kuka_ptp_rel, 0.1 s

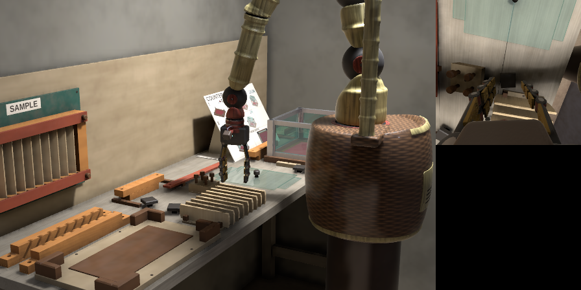R joints -9 10 59 96 -2 15 93, 443 62 918, 0 -1 -100, -99 -14 0, 64. Torso joints 391. Base. Camera -379 1958 1556, 41 -88 -25, -91 -42 -1

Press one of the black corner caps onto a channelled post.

; hold
